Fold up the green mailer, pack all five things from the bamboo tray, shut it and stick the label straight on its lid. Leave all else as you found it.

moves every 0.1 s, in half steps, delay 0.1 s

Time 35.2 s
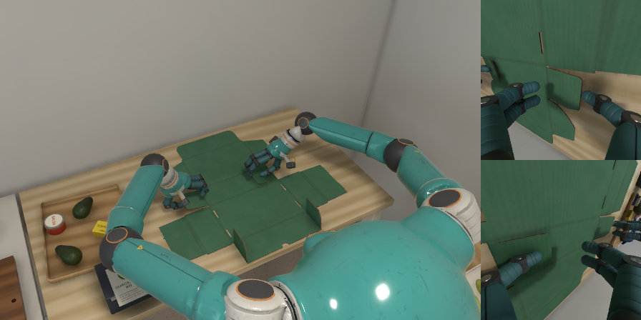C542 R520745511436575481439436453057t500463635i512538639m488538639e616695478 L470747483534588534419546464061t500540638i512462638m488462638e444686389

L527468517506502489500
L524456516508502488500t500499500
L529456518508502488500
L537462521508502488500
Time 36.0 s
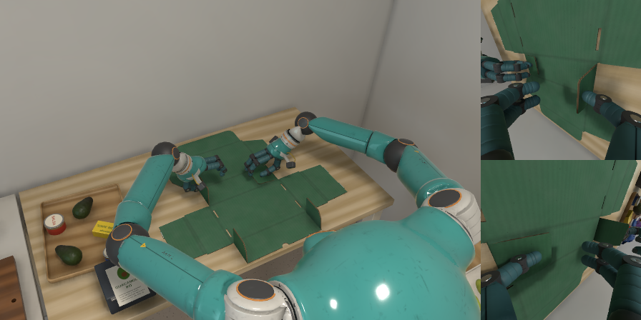C542 R519745511436574481439436453058t500463636i512538639m488538639e616695478 L485733492548576543427562472061t500540638i512462638m488462638e447686393

L546526526t500498499
L541538524
L532544519
L521546513
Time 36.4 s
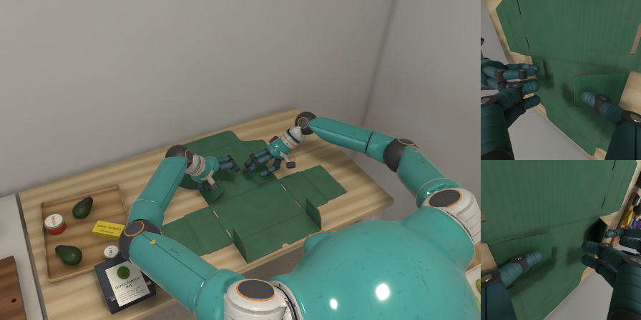C542 R520745511436574481439436453058t500463636i512538639m488538639e616695478 L495739497551574544428565474059t500538637i512462638m488462638e452689397

L512542508
L507532506
Rt500489503 L503520503t500501501
R503500503 L500502500497500499500
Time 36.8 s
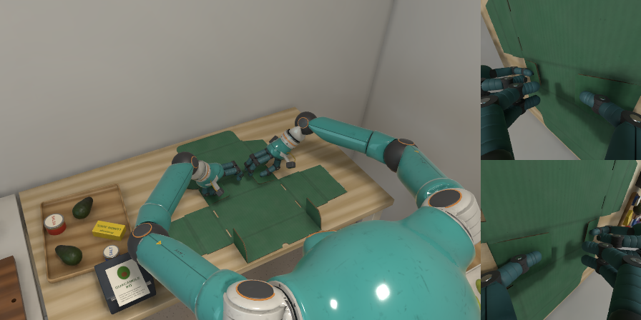C542 R519745511436575481439436453058t500463636i512538639m488538639e616695478 L497745498551574544428564474056t500535636i512462638m488462638e456694399

R511474504 L496476495496500500500t500505503
R518446505498502501500 L488444488492500501500t500506502e481458495
R523418503496504500500 L480414478491500504500t500504501e473438492
R524422494485512496500t500503500 L472414460489500505500t500502500e464440478
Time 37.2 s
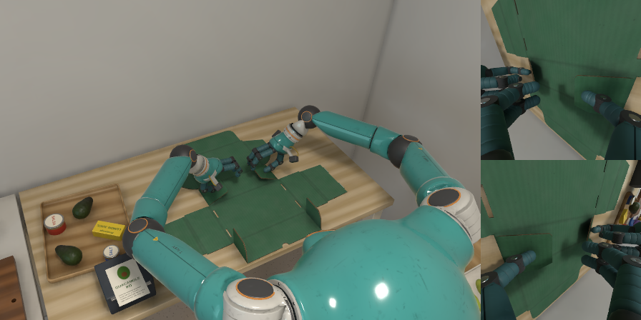C542 R522737512436574481439435455068t500453639i512538639m488538639e619692479 L496738496550576541427563472061t500540638i512462638m488462638e454690399

R521448484472524490500t500507499 L465438434489498505500t500499500e453454457
R519474472464534487500t500507499 L459462415486498504500e447466438
R517490464461538486500t500505499 L455482406486500504500t500499499e448474429
R516506461461536484500 L455496402486500504500
